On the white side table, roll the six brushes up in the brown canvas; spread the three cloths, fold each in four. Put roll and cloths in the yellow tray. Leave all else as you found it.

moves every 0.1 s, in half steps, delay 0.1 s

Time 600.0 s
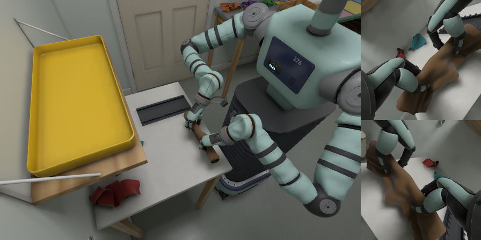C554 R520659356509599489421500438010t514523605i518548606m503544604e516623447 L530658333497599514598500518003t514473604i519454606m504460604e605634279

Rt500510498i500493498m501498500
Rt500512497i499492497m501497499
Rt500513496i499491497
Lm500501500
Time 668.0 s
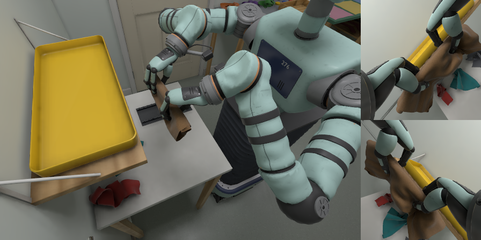C554 R486592342477594475427467441000t514530604i517544606m504540604e494585433 L497592319466594500593533515000t514471603i518458605m504460604e569600271

R526564511502500492500 L526564511502500492500
R527562513503498495500 L527562513504500493500e521546502
R529566514503498495500 L529564514504500493500e525550504
R530568515504500493500 L531568513504500493500
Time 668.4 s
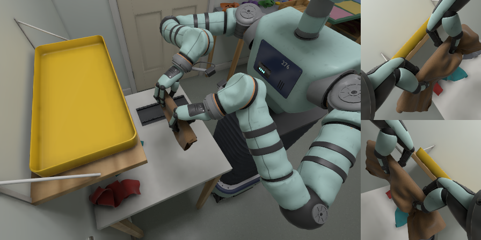C554 R492607343482596477425471440000t514530604i517544606m504540604e494594435 L503607321471596502595528516000t514471603i518458605m504460604e574609270

R533570514504500493500 L533570514504500493500
R533572514504500493500 L533572514502500492500
R532572516504500493500 L533572514502502492500
R532570516504500493500 L532570516504502493500
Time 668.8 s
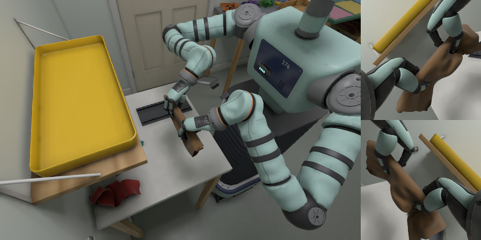C554 R499624346487597479424477440000t514530604i517544606m504539604e496604438 L510624324476597504596523517000t514471603i518458605m504460604e581619271

R533568514504498493500 L532568516503500495500
R531564513503498495500 L531566513503500495500
R529560514503500495500 L530560512503500495500
R527556513503500495500 L526554511503500495500
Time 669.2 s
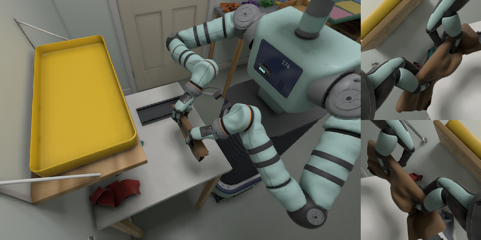C554 R505640349492598481423482439000t514530604i517544606m504539604e500614441 L516640327481598506597518517000t514471603i518458605m504460604e589629272

R523548512502500496500 L524548510503500495500
R520540510502500496500 L521540508
R516530508 L516532508499502497500
R513522506501498498500 L513522506499502497500
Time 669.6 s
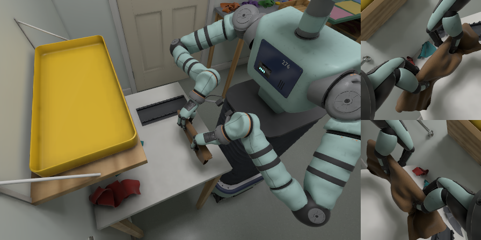C554 R511652352495598483422486439000t514530604i517544606m504539604e504621443 L521651329484598508597515517000t514471603i518458605m504460604e596635274

R507510504 L507510504501500498500
L504500502
hold
hold
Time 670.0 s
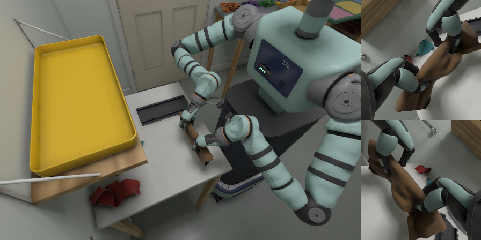C554 R512655352496599484422487438000t514530604i517544606m504539604e505623444 L523655330485599508598513517000t514471603i518458605m504460604e598636274

hold
hold
L500496500
R499496502
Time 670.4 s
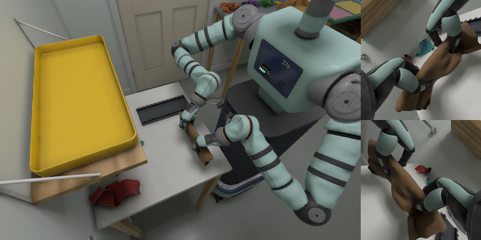C554 R512655352496599484422487438000t514530604i517544606m504539604e505623444 L523655330485599508598513517000t514471603i518458605m504460604e598636274

L500498500
hold
R502498501
hold
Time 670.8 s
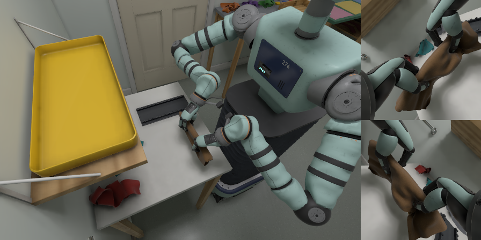C554 R512655352496599484422487438000t514530604i517544606m504539604e505623444 L523655330485599508598513517000t515471603i518458605m504460604e597636274

hold
hold
hold
hold
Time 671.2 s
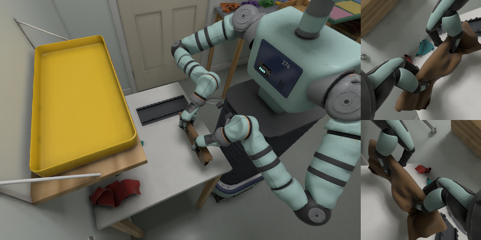C554 R512655352496599484422487438000t514530604i517544606m504539604e505623444 L523655329485599508598513517000t514471603i518458605m504460604e597636274

hold
hold
hold
hold
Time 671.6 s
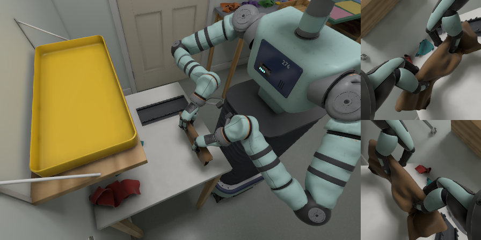C554 R512655352496599484422487438000t514530604i517544606m504539604e505623444 L523655329485599508598513517000t515471603i518458605m504460604e597636274

hold
hold
hold
hold
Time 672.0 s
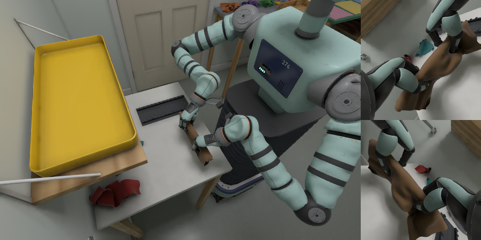C554 R512655352496599484422487438000t514530604i517544606m504539604e505623444 L523655329485599508598513517000t515471603i518458605m504460604e597636274

hold
hold
hold
hold
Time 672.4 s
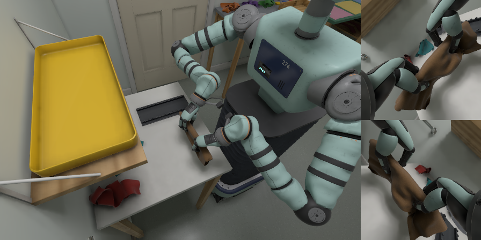C554 R512655352496599484422487438000t514530604i517544606m504539604e505623444 L523655329485599508598513517000t514471603i518458605m504460604e597636274

hold
hold
hold
hold
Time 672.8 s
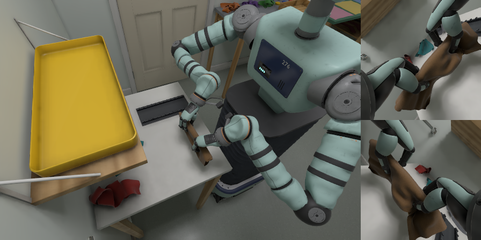C554 R512655352496599484422487438000t514530604i517544606m504539604e505623444 L523655329485599508598513517000t515471603i518458605m504460604e597636274

hold
hold
hold
hold
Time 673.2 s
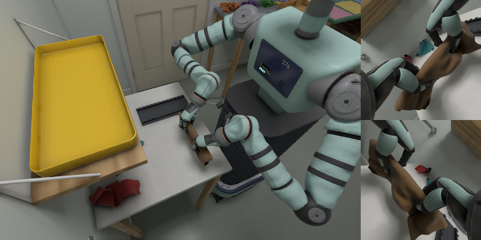C554 R512655352496599484422487438000t514530604i517544606m504539604e505623444 L523655329485599508598513517000t515471603i518458605m504460604e597636274

hold
hold
hold
hold
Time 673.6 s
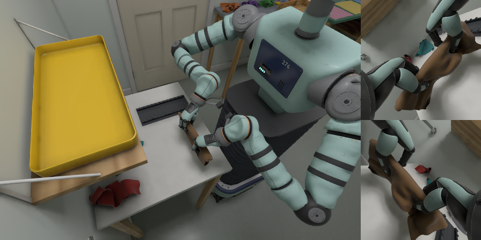C554 R512655352496599484422487438000t514530604i517544606m504539604e505623444 L523655329485599508598513517000t515471603i518458605m504460604e597636274

hold
hold
hold
hold
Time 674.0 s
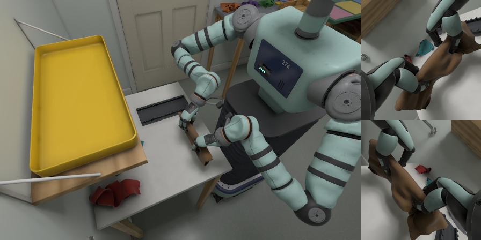C554 R512655352496599484422487438000t514530604i517544606m504539604e505623444 L523655329485599508598513517000t515471603i518458605m504460604e597636274

hold
hold
hold
hold
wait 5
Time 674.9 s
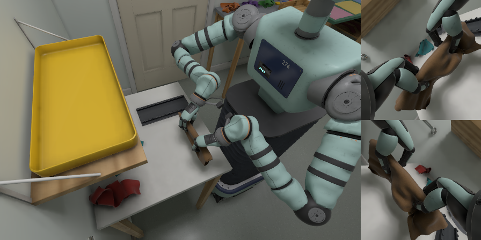C554 R512655352496599484422487438000t514530604i517544606m504539604e505623444 L523655329485599508598513517000t515471603i518458605m504460604e597636274

B499500500
B497500500
B495500500
B493500500
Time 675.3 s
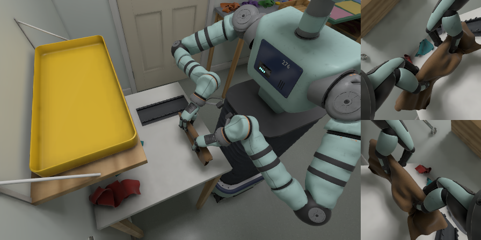C554 R512655352496599484422487438000t514530604i517544606m504539604e506623444 L523655330485599508598513517000t515471603i518458605m504460604e598636275

B492500500
B491500500
B491500500
B490500500
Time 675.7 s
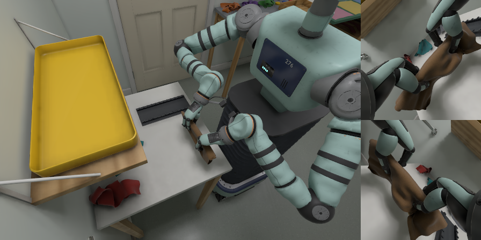C554 R516655354496599484422487438000t514530604i517544606m504539604e509623445 L526655331485599508598513517000t515471603i518458605m504460604e601636276

B490500500
B490500500
B491500500
B492500500
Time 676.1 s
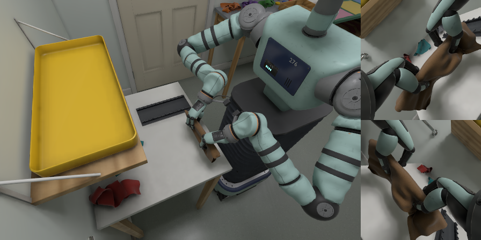C554 R519655356496599484422487438000t514530604i517544606m504539604e513623447 L530655333485599508598513517000t515471603i518458605m504460604e605636278

B493500501
B494500501
B495500500
B497500500
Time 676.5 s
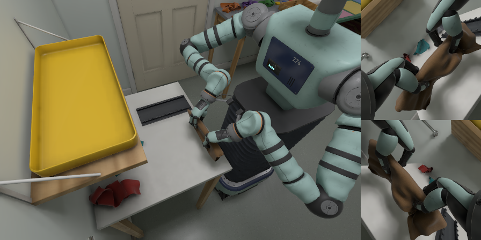C554 R522655357496599484423487438000t514530604i517544606m504539604e515623448 L533655334485599508598513517000t515471603i518458605m504460604e608636279

hold
hold
hold
hold
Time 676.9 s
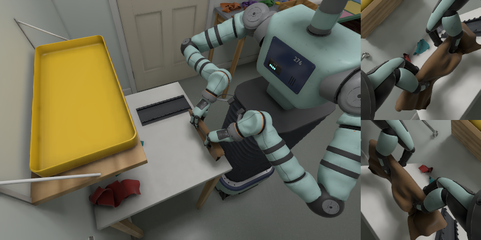C554 R523655357496599484423487438000t514530604i517544606m504539604e516623448 L534655334485599508598513517000t515471603i518458605m504460604e609636279

hold
hold
hold
hold
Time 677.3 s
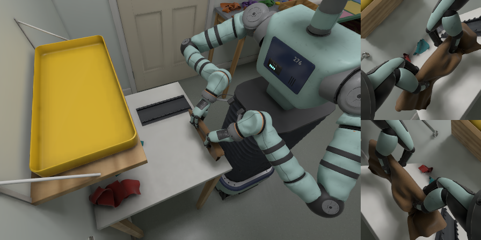C554 R523655357496599484423487438000t514530604i517544606m504539604e516623448 L534655334485599508598513517000t514471603i518458605m504460604e609636279

hold
hold
hold
hold
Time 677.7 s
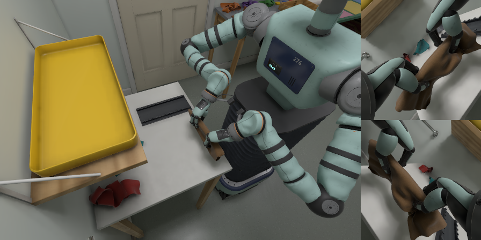C554 R523655357496599484423487438000t514530604i517544606m504539604e516623448 L534655334485599508598513517000t514471603i518458605m504460604e609636279

hold
hold
hold
hold
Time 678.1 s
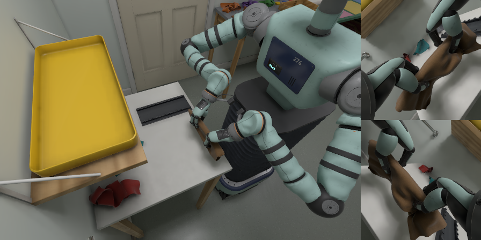C554 R523655357496599484423487438000t514530604i517544606m504539604e516623448 L534655334485599508598513517000t514471603i518458605m504460604e609636279

hold
hold
hold
hold
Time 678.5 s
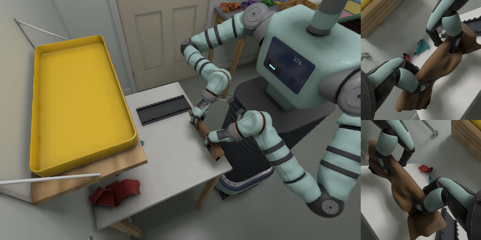C554 R523655357496599484423487438000t514530604i517544606m504539604e516623448 L534655334485599508598513517000t514471603i518458605m504460604e609636279

hold
hold
hold
hold
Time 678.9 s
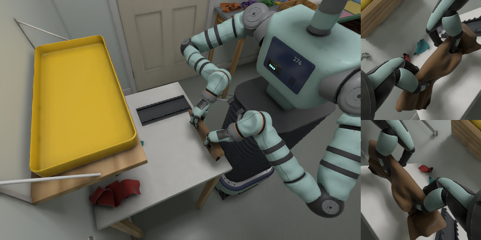C554 R523655357496599484423487438000t514530604i517544606m504539604e516623448 L534655334485599508598513517000t514471603i518458605m504460604e609636279

hold
hold
hold
hold
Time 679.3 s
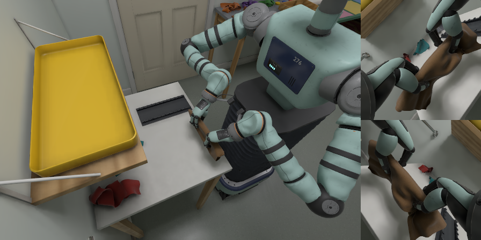C554 R523655357496599484423487438000t514530604i517544606m504539604e516623448 L534655334485599508598513517000t514471603i518458605m504460604e609636279

hold
hold
hold
hold
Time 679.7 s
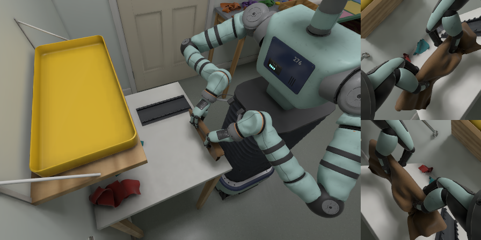C554 R523655357496599484423487438000t514530604i517544606m504539604e516623448 L534655334485599508598513517000t514471603i518458605m504460604e609636279

hold
hold
hold
hold
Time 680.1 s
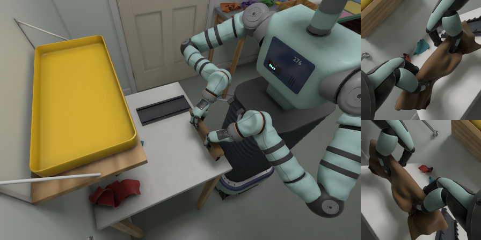C554 R523655357496599484423487438000t514530604i517544606m504539604e516623448 L534655334485599508598513517000t514471603i518458605m504460604e609636279

hold
hold
hold
hold
